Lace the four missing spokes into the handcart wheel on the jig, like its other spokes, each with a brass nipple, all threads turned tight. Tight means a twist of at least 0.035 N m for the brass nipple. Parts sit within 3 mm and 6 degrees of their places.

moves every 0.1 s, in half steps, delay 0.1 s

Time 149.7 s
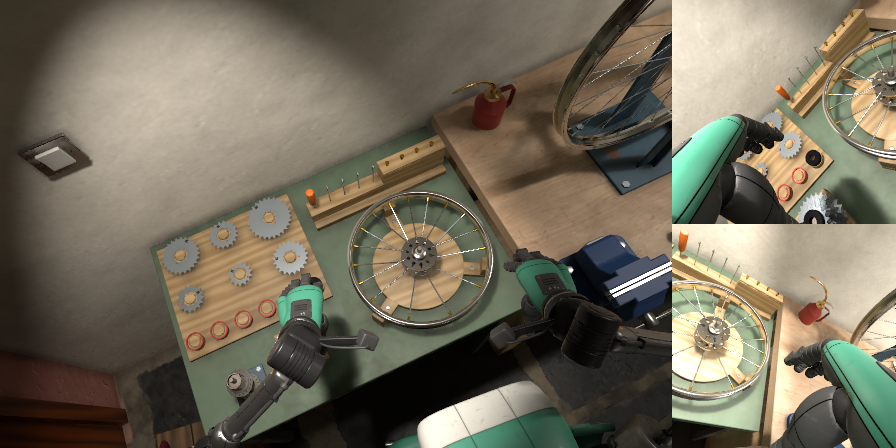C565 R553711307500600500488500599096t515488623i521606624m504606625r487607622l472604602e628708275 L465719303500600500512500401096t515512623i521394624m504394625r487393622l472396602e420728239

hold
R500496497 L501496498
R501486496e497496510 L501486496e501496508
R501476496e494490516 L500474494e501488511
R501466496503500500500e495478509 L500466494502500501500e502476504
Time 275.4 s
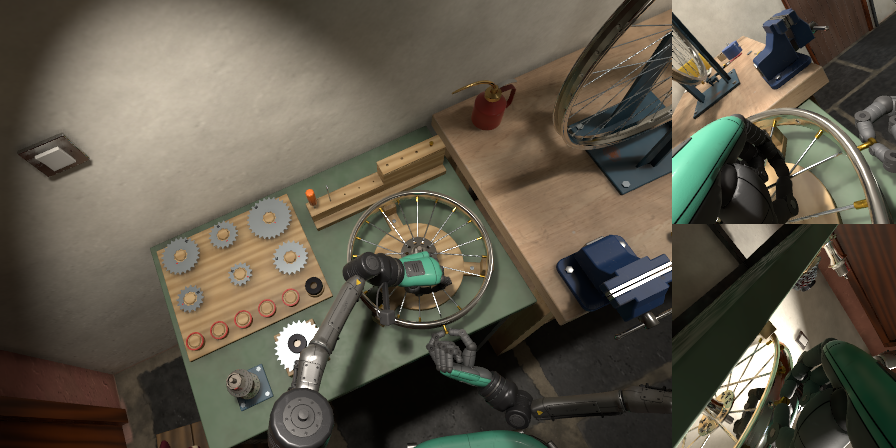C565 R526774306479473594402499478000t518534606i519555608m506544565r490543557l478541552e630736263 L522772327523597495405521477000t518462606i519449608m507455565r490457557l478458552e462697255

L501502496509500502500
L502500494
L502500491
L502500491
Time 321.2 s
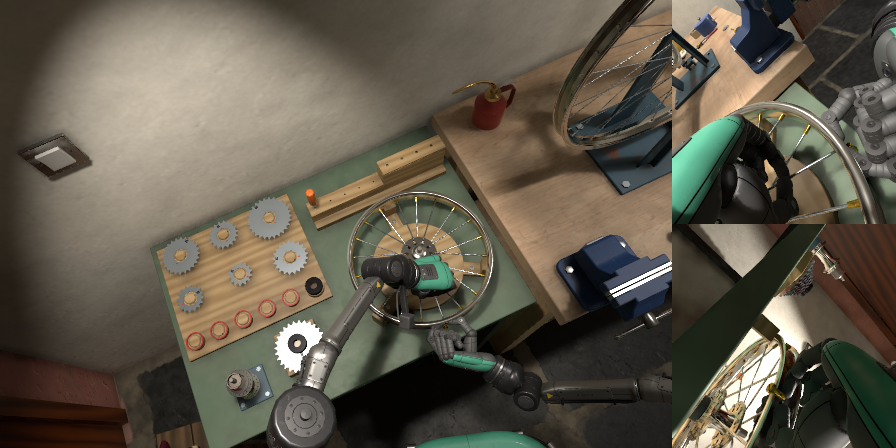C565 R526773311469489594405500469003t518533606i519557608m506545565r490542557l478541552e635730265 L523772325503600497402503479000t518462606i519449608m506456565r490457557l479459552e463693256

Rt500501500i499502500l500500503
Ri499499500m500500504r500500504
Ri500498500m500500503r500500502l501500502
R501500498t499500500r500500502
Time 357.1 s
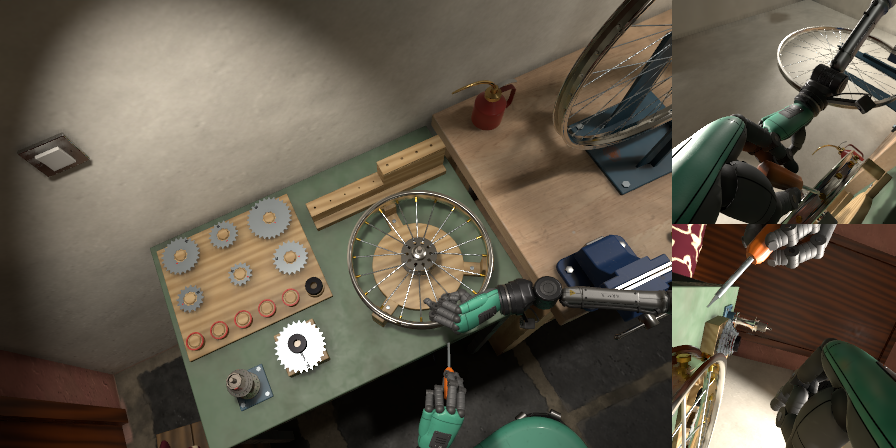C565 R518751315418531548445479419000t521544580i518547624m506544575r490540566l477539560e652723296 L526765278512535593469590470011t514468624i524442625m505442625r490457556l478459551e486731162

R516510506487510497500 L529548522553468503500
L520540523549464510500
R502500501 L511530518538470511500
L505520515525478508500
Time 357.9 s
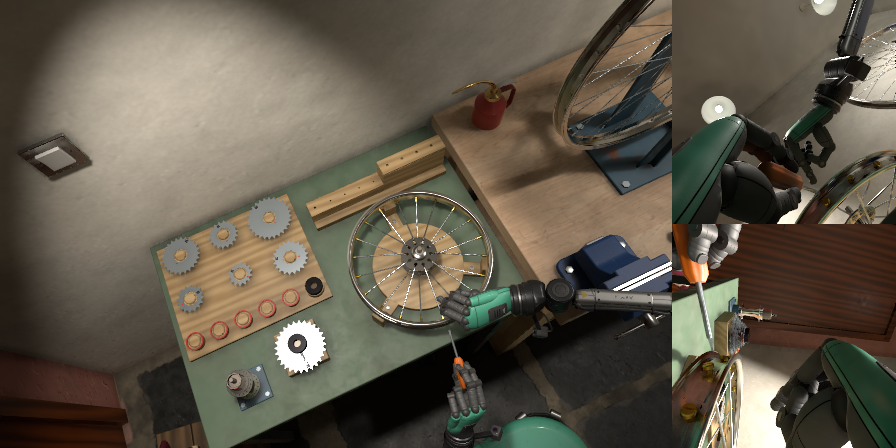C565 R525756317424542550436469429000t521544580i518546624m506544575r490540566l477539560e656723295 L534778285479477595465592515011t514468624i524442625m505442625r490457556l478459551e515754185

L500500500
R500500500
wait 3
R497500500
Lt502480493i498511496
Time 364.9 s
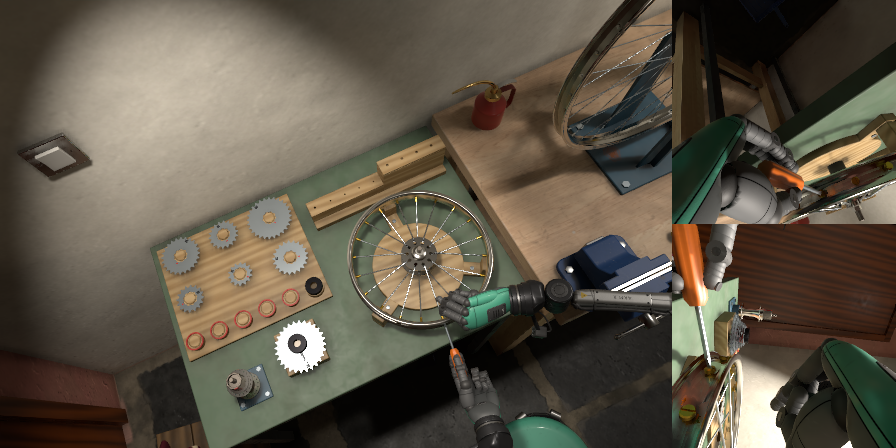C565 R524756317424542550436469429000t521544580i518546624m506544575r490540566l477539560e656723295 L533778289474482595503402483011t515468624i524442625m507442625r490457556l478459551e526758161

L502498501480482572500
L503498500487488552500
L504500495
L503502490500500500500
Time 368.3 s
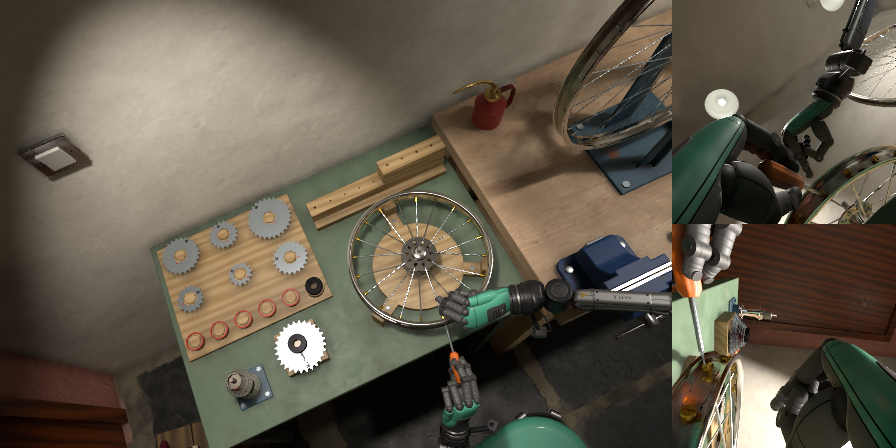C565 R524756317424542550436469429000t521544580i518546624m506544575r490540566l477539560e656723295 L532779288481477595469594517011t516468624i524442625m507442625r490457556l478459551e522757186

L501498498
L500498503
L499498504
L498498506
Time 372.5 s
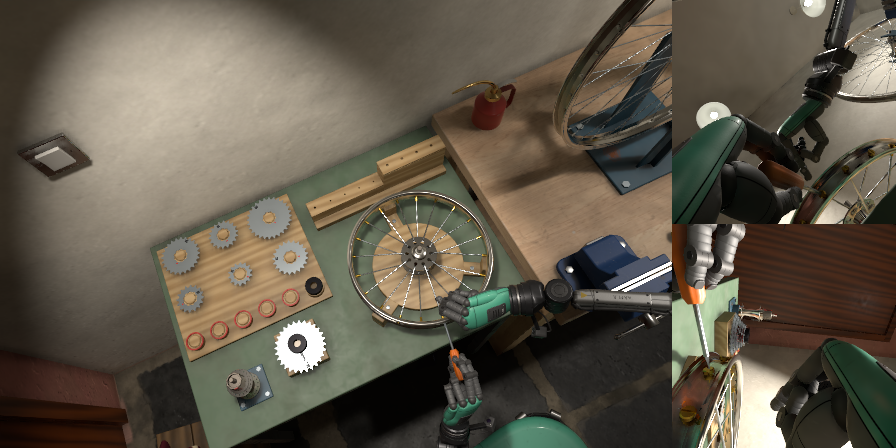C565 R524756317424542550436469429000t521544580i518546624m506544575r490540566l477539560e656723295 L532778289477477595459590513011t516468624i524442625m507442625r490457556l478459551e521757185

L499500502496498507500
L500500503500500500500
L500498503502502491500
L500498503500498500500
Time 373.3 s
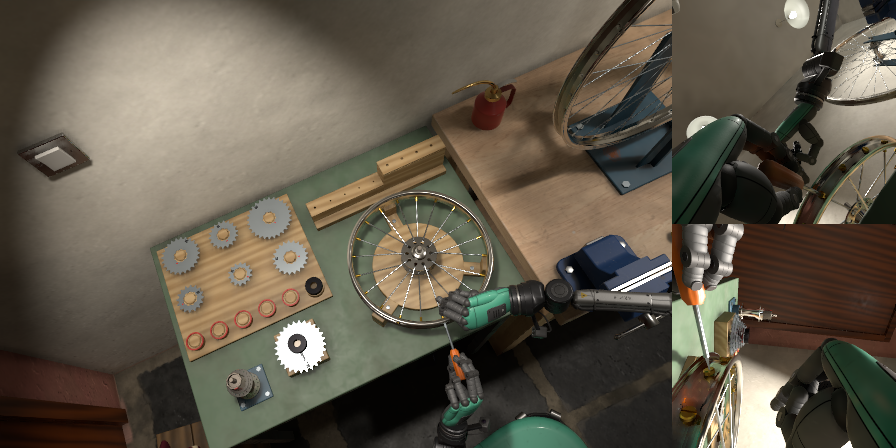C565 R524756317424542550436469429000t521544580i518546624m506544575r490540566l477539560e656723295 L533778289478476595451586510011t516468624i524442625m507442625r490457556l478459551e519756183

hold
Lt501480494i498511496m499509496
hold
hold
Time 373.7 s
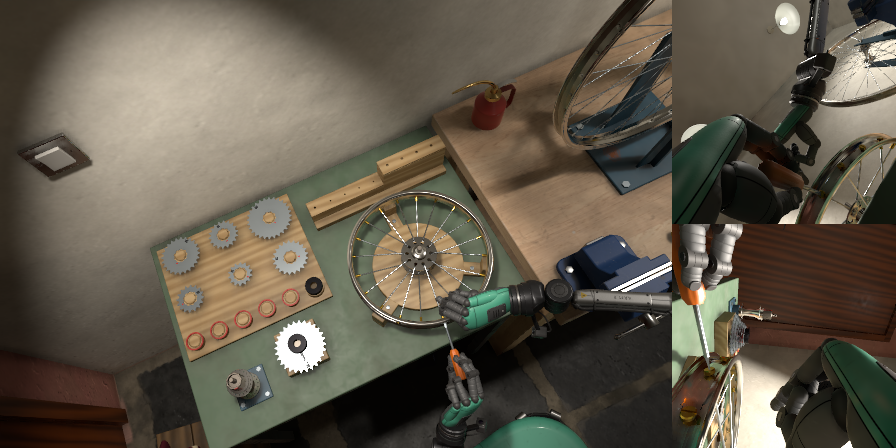C565 R524756317424542550436469429000t521544580i518546624m506544575r490540566l477539560e656723295 L533778289478477595446584508011t516468624i524442625m507442625r490457556l478459551e518756182

L499498502502502491500
L500498500504504483500
L501500498504504480500
L501500498504504483500e508502512
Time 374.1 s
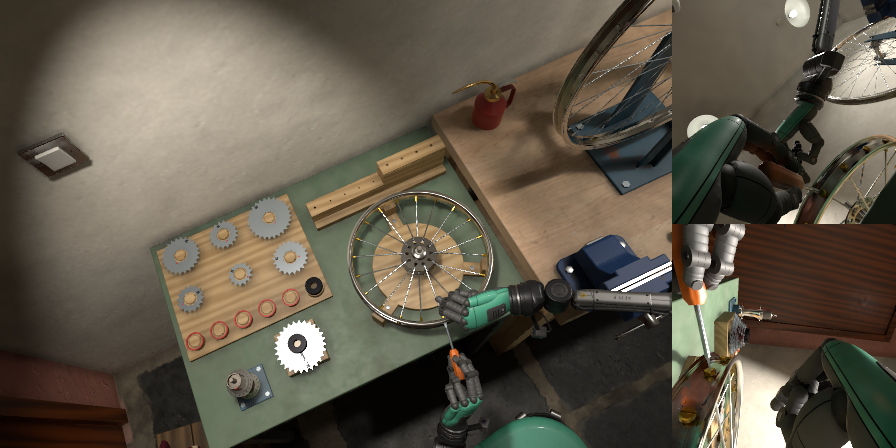C565 R524756317424542550436469429000t521544580i518546624m506544575r490540566l477539560e656723295 L532778289477477595453588510011t516468624i524442625m507442625r490457556l478459551e519756183

L500500500503502490500
L500500500
hold
hold
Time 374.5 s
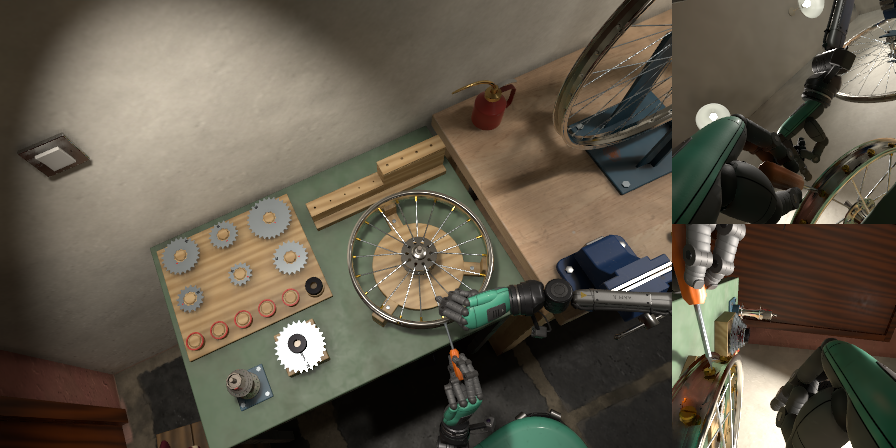C565 R524756317424542550436469429000t521544580i518546624m506544575r490540566l477539560e656723295 L533778289477476594459590512011t516468624i524442625m507442625r490457556l478459551e520757185

L501498498496498499500
L504496498493498496500
L503498497494498498500
hold
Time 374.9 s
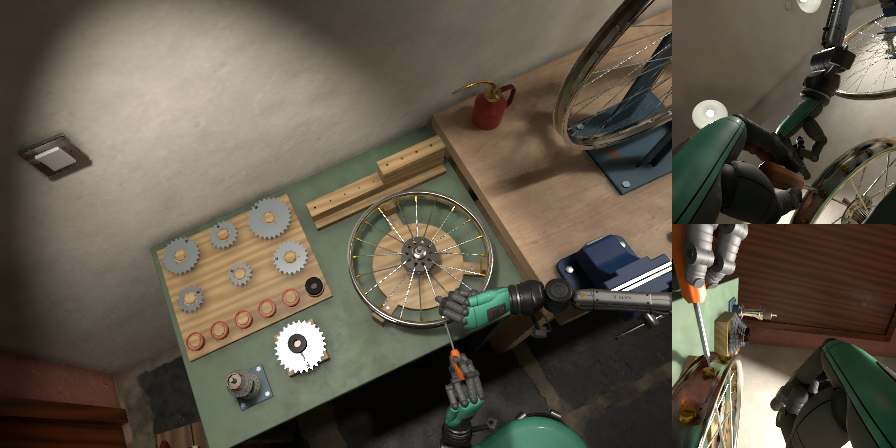C565 R524756317424542550436469429000t521544580i518546624m506544575r490540566l477539560e656723295 L533778289476480595460591509011t516468624i524442625m507442625r490457556l478459551e520757183

L500500500
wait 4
L500500500
hold
hold
hold
L500500500
hold
L499500502
hold
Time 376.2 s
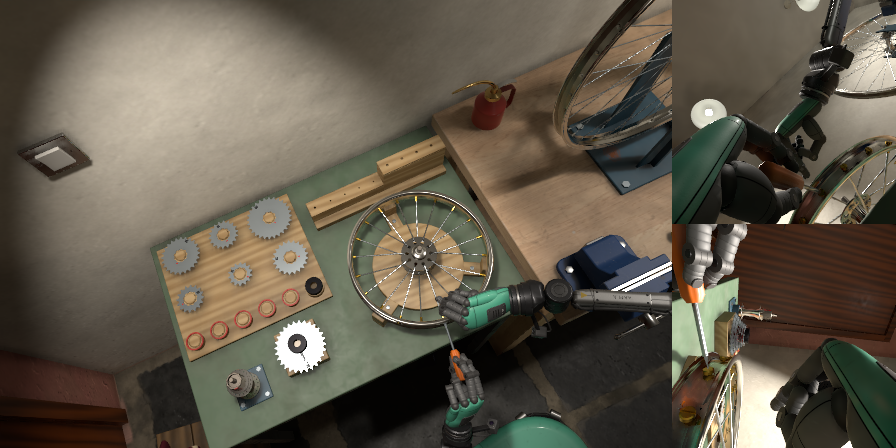C565 R524756317424542550436469429000t521544580i518546624m506544575r490540566l477539560e656723295 L533778289475480595460591509011t516468624i524442625m507442625r490457556l478459551e520757182

L499500502500502500500t502479493
L500498500501502498500
L500498500500500503500
L500500503496498507500
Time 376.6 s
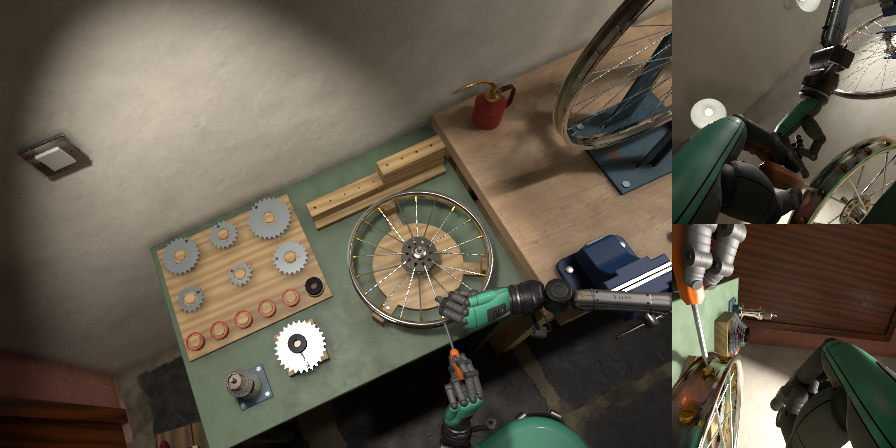C565 R524756317424542550436469429000t521544580i518546624m506544575r490540566l477539560e656723295 L533778289476480595460591509011t516468624i524442625m507442625r490457556l478459551e520757183

L499500502500500500500
L500498500502502491500
L502498501499500502500
L500498503496496517500
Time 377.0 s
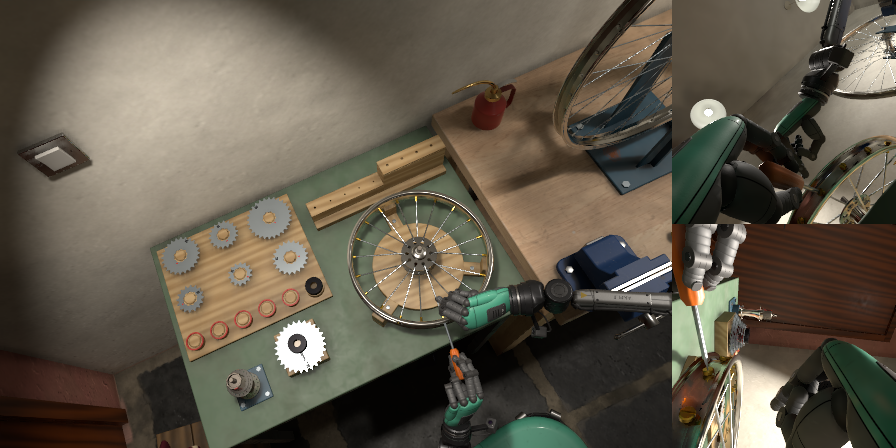C565 R524756317424542550436469429000t521544580i518546624m506544575r490540566l477539560e656723295 L533778289476480595461591509011t516468624i524442625m507442625r490457556l478459551e520757183

L499498502495494525500
L499498502495494522500
L499500502497498513500
hold
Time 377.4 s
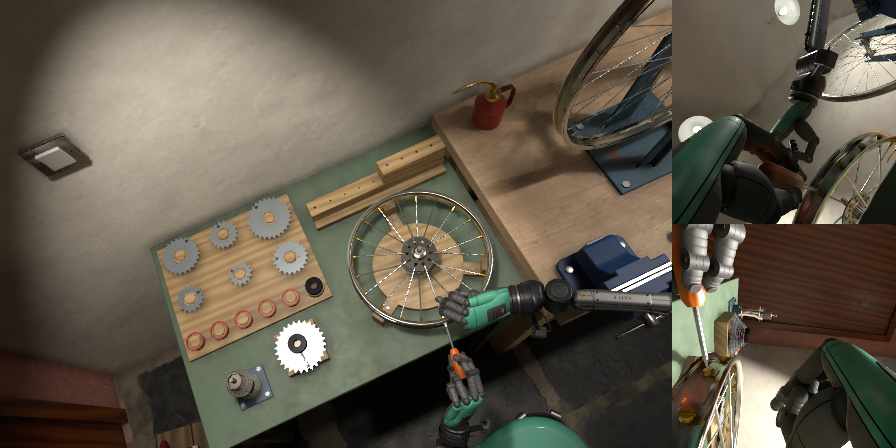C565 R524756317424542550436469429000t521544580i518546624m506544575r490540566l477539560e656723295 L533778289476480595449586505011t516468624i524442625m507442625r490457556l478459551e517756181

hold
hold
L502498501494494519500
L502498501489488541500
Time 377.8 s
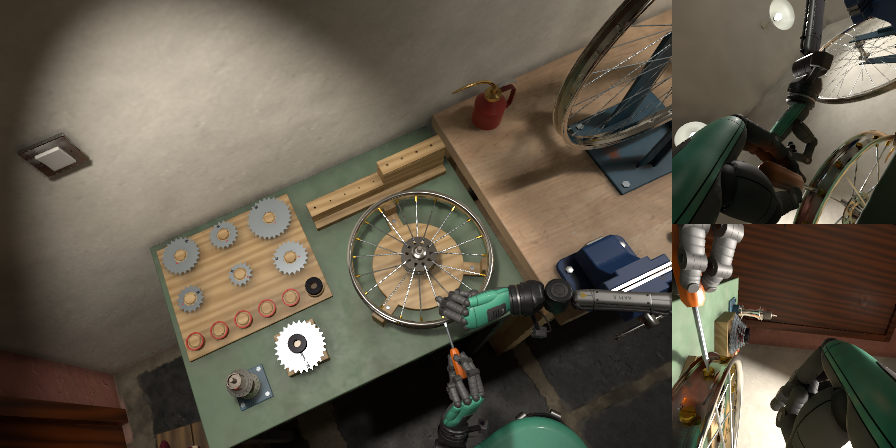C565 R524756317424542550436469429000t521544580i518546624m506544575r490540566l477539560e656723295 L533778290476480595446584504011t516468624i524442625m507442625r490457556l478459551e517756180

L502498501482482561500
L504498501476478580500e452476448
L504498501474478588500
L502498501473480590500
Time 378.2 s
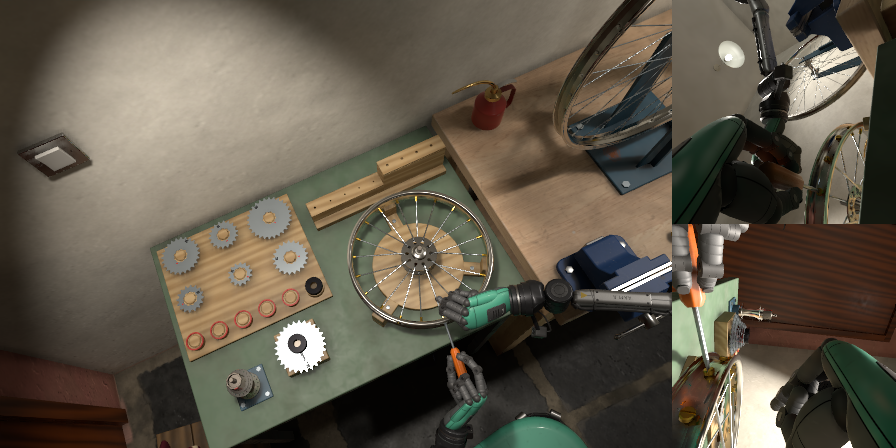C565 R524756317424542550436469429000t521544580i518546624m506544575r490540566l477539560e656723295 L533778290472481594416553486011t516468624i524442625m506442625r490457556l478459551e509753172

L502498501473482590500
L503500500473484590500
L502500501473482590500
L500500500473482590500
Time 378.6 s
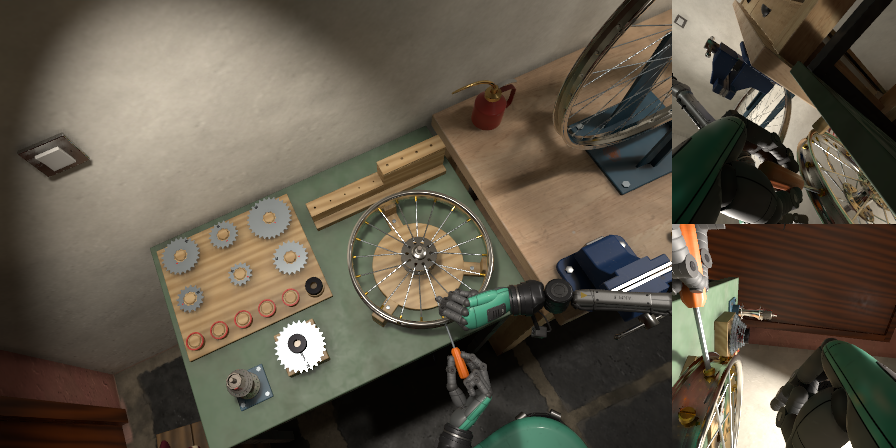C565 R524756317424542550436469429000t521544580i518546624m506544575r490540566l477539560e656723295 L534778290472480594406485469011t516468624i524442625m506442625r490457556l478459551e506749161

L500500500473482590500
L500502500473482590500
L500502500473480590500e589534500
L500502500474480588500
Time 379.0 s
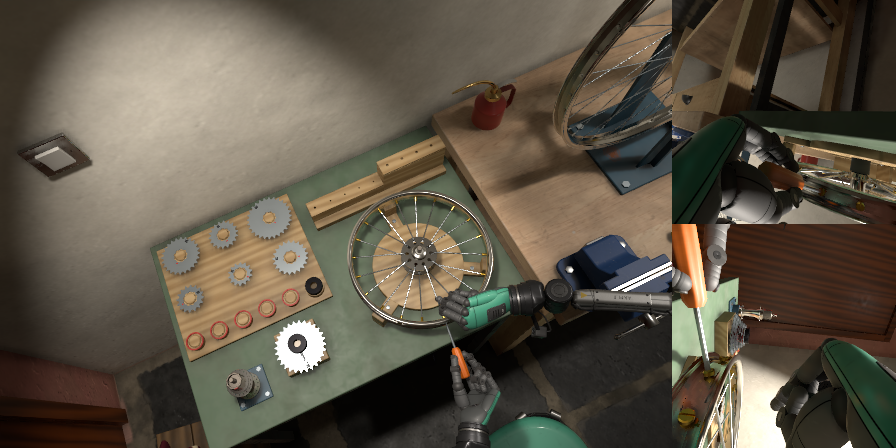C565 R524756317424542550436469429000t521544580i518546624m506544575r490540566l477539560e656723295 L534778290473480594443425467011t516468624i524442625m507442625r490457556l478459551e518755156

L500502500474480588500
L500502500474480588500
L502502501473480590500
L504502501475480587500e522510545
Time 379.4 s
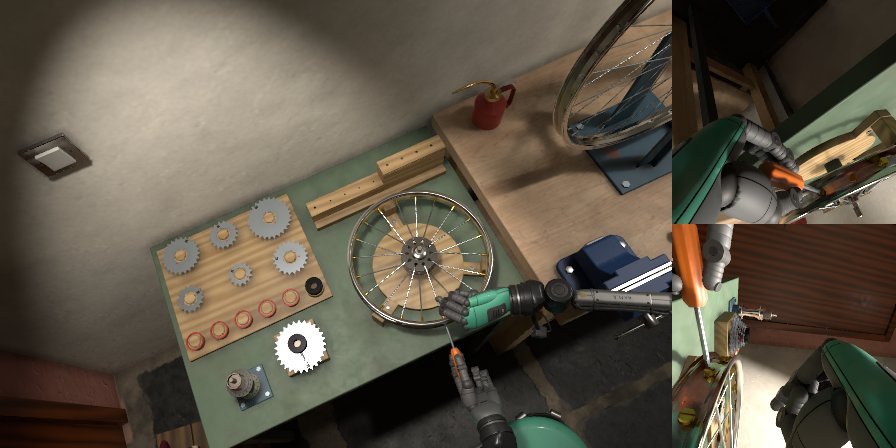C565 R524756317424542550436469429000t521544580i518546624m506544575r490540566l477539560e656723295 L533778290473480594508402481011t516468624i524442625m506442625r490457556l478459551e535760160

L504500501481484571500t501479492m499508496e487504549
L503500500487490549500
L502502494e491500513
L506504490498500499500
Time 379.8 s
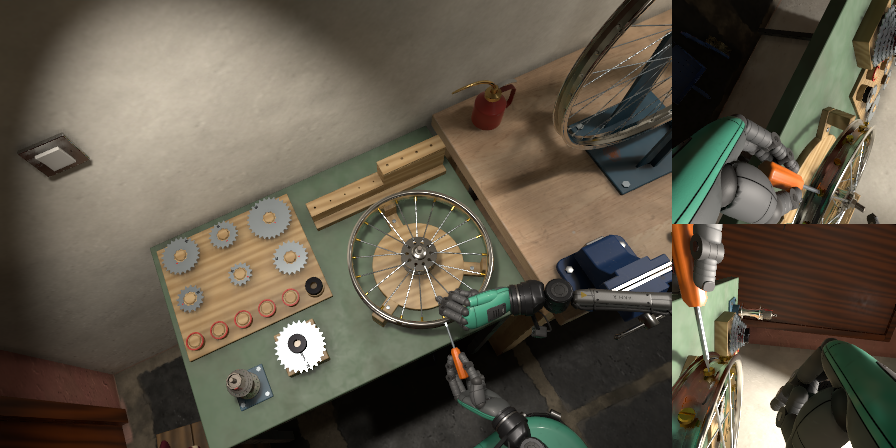C565 R524756317424542550436469429000t521544580i518546624m506544575r490540566l477539560e656723295 L533778290473479594558419499011t515468624i524442625m506442625r490457556l478459551e536761168

L505502488503502490500
L503502490503502487500
L501502496507504480500
L501502498510506467500
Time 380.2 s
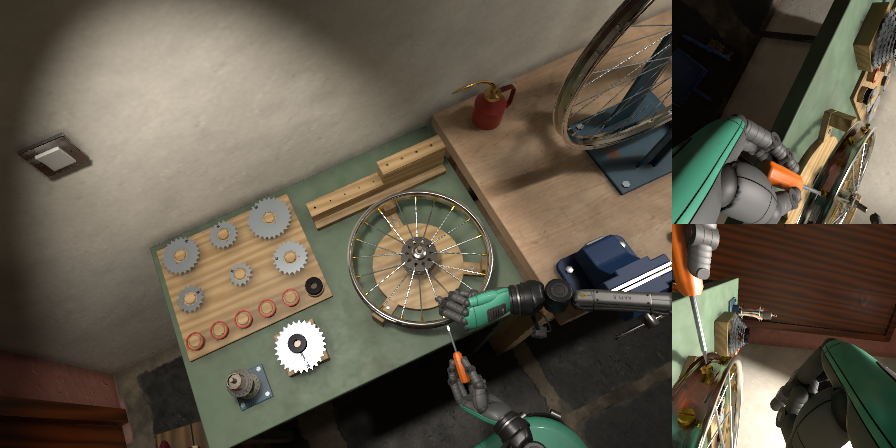C565 R524756317424542550436469429000t521544580i518546624m506544575r490540566l477539560e656723295 L534779288473480594555417498011t515467624i524442625m506442625r490457556l478459551e534761166

L501502498517512441500
L501500498525518416500
L500498500527522404500
L500496500528522403500
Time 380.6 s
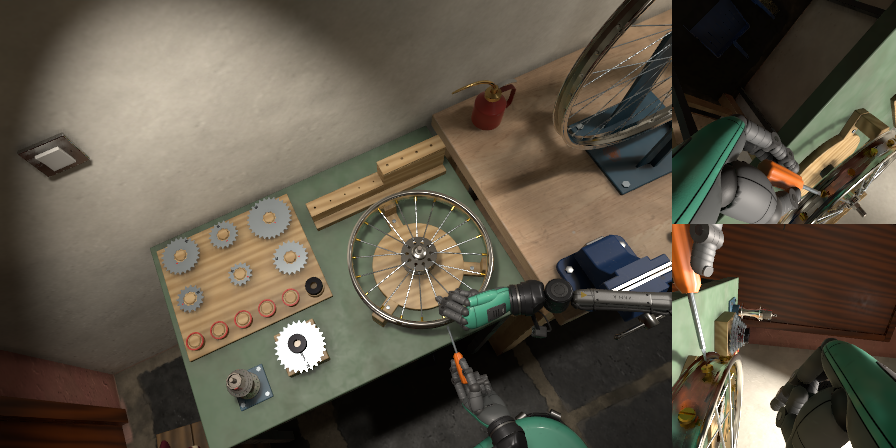C565 R524756317424542550436469429000t521544580i518546624m506544575r490540566l477539560e656723295 L534779287472480594515403483011t515467624i524442625m506441625r490457556l478459551e530759160

L500496500528522403500
L500498500528522403500t502480493m500510495
L497498500529520401500
L498498499529520401500
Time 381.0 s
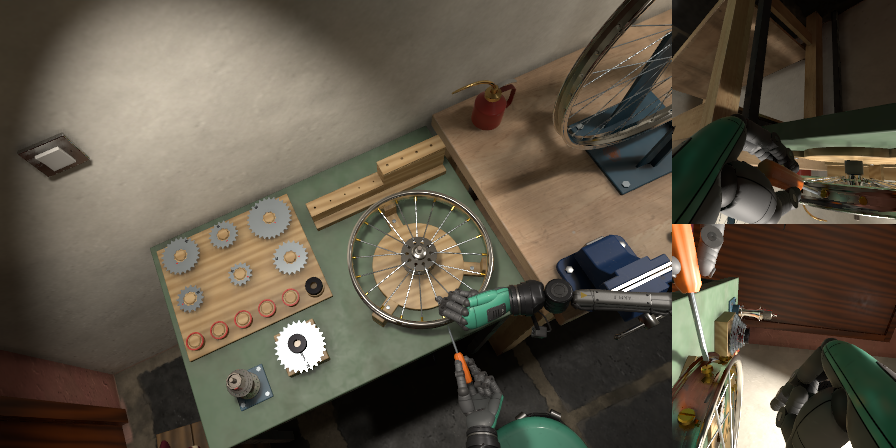C565 R524756317424542550436469429000t521544580i518546624m506544575r490540566l477539560e656723295 L535779287472480594444424467011t515467624i524442625m506442625r490457556l478459551e517754155

L498498499528522403500
L496500499530522404500
L494500500530520404500
L499498502530520404500
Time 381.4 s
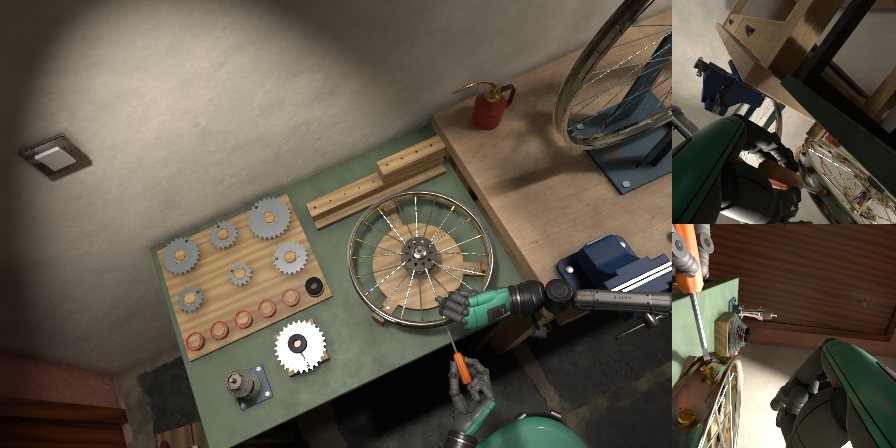C565 R524756317424542550436469429000t521544580i518546624m506544575r490540566l477539560e656723295 L534779287472481594405489469011t515468624i524442625m506442625r490457556l478459551e509751158

L499498502530522404500e520518559
L497498500530524404500
L496500499528524406500
L498500499527524410500
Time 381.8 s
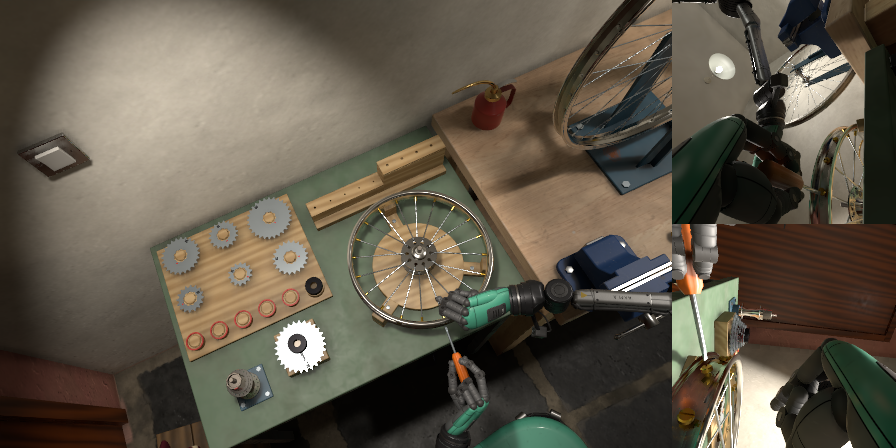C565 R524756317424542550436470429000t521544580i518546624m506544575r490540566l477539560e656723295 L534779287474481595421561490011t515468624i524442625m506442625r490457556l478459551e513754170

L499498502519516438500
L500498503509506468500
L500498503503500487500
hold
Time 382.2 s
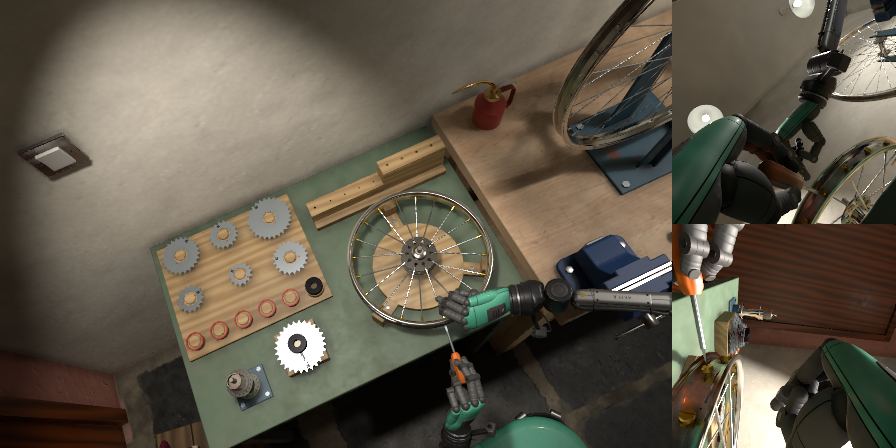C565 R524756317424542550436469429000t521544580i518546624m506544575r490540566l477539560e656723295 L533779287476480595458590508011t515468624i524442625m506442625r490457556l478459551e522758180

hold
L502500504502500501500
L503502505503502500500
L502500504503502500500t503480493m499509496
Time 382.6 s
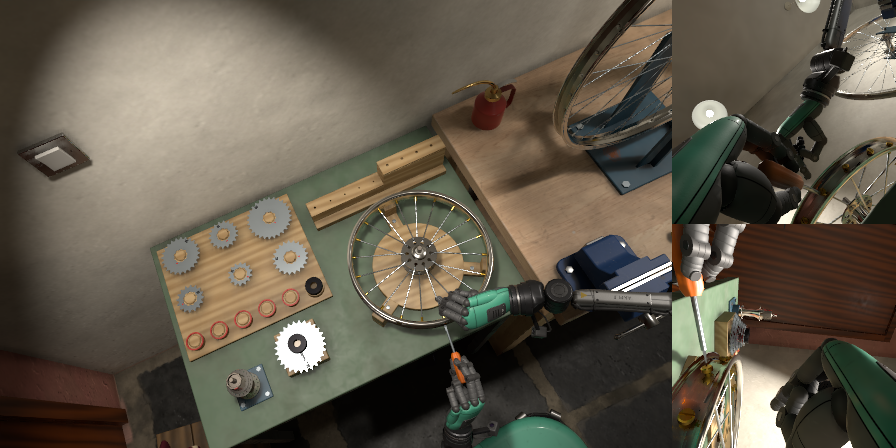C565 R524756317424542550436469429000t521544580i518546624m506544575r490540566l477539560e656723295 L533779288476480595459591509011t515468624i524442625m506442625r490457556l478459551e523758181

hold
hold
hold
L500500500
L502500501
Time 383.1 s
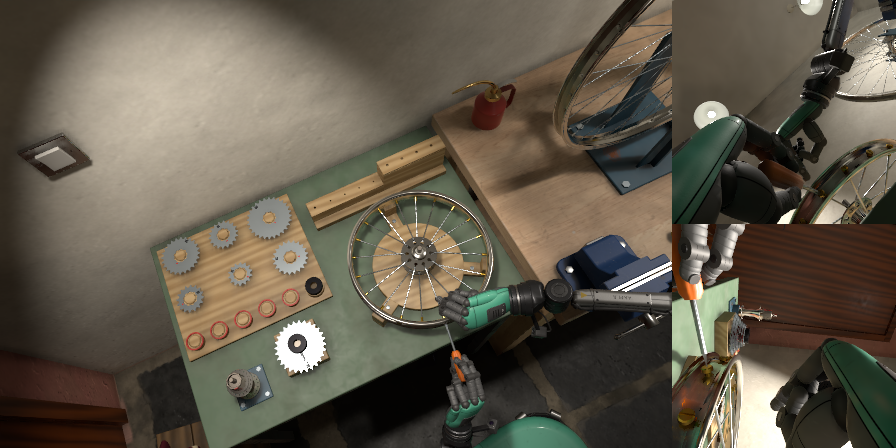C565 R524756317424542550436469429000t521544580i518546624m506544575r490540566l477539560e656723295 L534779288477478595459591511011t515468624i524442625m506442625r490457556l478459551e523758182

L502500501501500498500
L499500502500500497500
L499498502500500500500
L500498500499500504500i497512495
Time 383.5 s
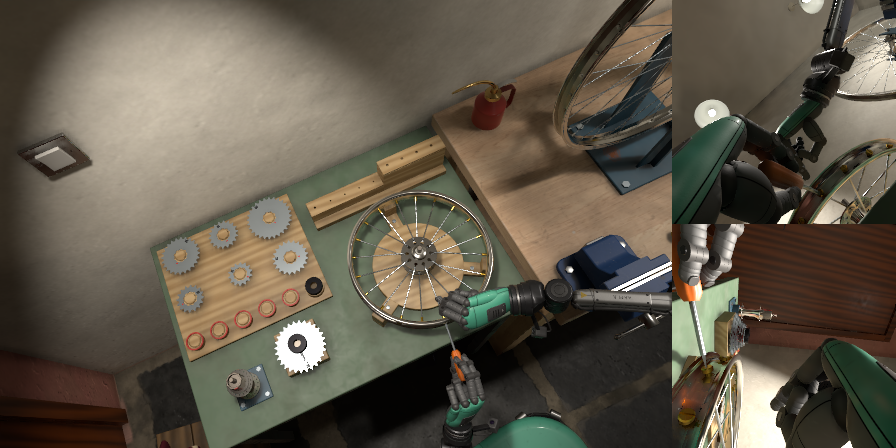C565 R524756317424542550436469429000t521544580i518546624m506544575r490540566l477539560e656723295 L534779289476478595460591511011t515468624i524442625m506442625r490457556l478459551e524758183

L500498500499500502500
L500500500501500496500
L500500503
L499498504500500503500
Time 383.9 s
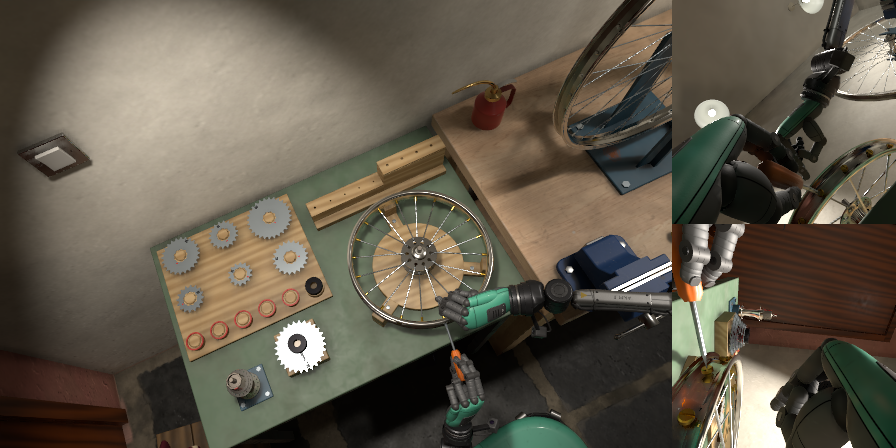C565 R524756317424542550436469429000t521544580i518546624m506544575r490540566l477539560e656723295 L533779289476478595461591511011t515468624i524442625m506442625r490457556l478459551e523758183

L499498504498498509500
L500498503497498513500
L499498502494496519500
L499498502495496522500
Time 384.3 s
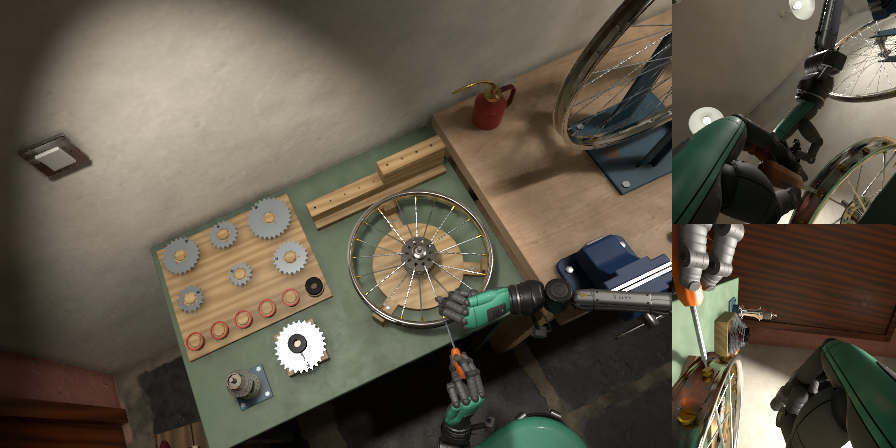C565 R524756317424542550436469429000t521544580i518546624m506544575r490540566l477539560e656723295 L533779290477478595454588509011t515468624i524442625m506442625r490457556l478459551e523758183

L500500500495498515500
hold
hold
hold
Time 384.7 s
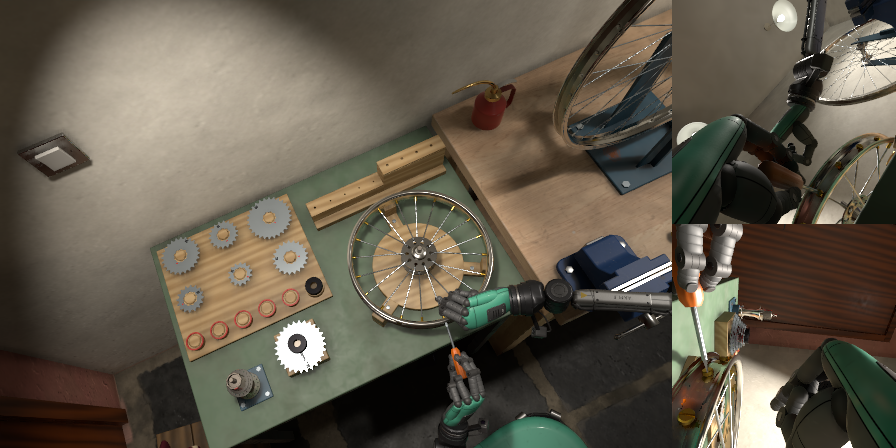C565 R524756317424542550436469429000t521544580i518546624m506544575r490540566l477539560e656723295 L533779290477479595446584506011t515468624i524442625m506442625r490457556l478459551e520757180

L500498500496494517500
L502498501489488541500
L502498501481482562500
L503496500476480580500e449478443
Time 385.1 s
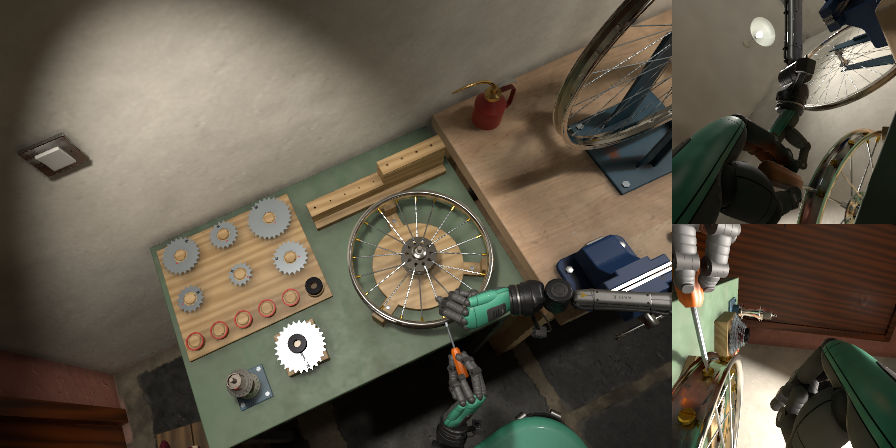C565 R524756317424542550436469429000t521544580i518546624m506544575r490540566l477539560e656723295 L534779290475480595430571497011t515468624i524442625m506442625r490457556l478459551e518756177

L503496500474480588500
L503498500473480590500
L500498500473480590500
L500498500473482590500
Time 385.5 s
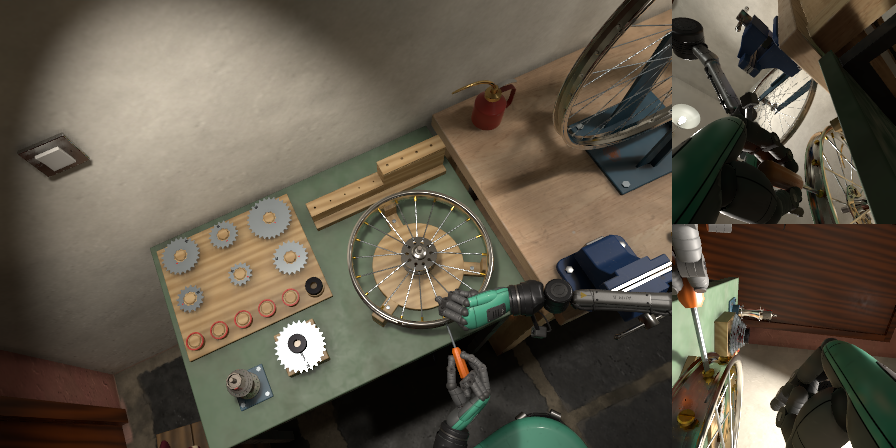C565 R524756317424542550436469429000t521544580i518546624m506544575r490540566l477539560e656723295 L534778290473481594404512475011t516468624i524442625m506442625r490457556l478459551e509752165

L501500498473482590500
L500500500471482589500
L500500500471482589500
L500500500473480590500e543520500
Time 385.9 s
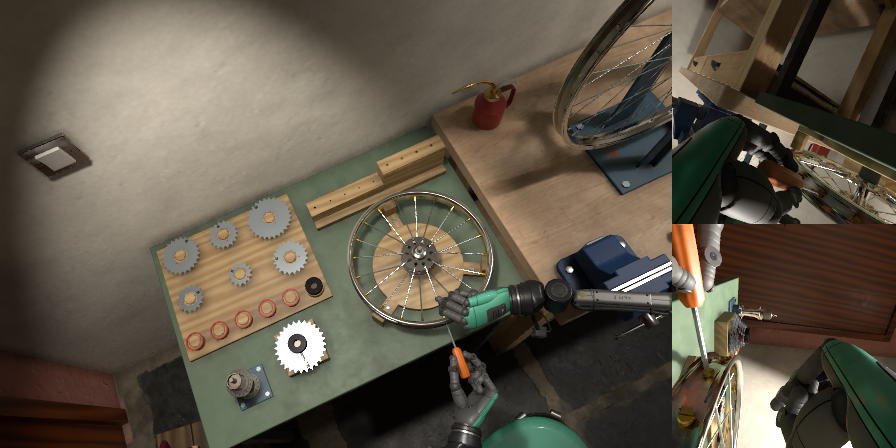C565 R524756317424542550436469429000t521544580i518546624m506544575r490540566l477539560e656723295 L534778290473482595424444467011t516468624i524441625m506442625r490457556l478459551e509751158

L500500500474480588500
L501500498473480587500t501480493
L501502498471480589500e552528532
L500502500471480589500
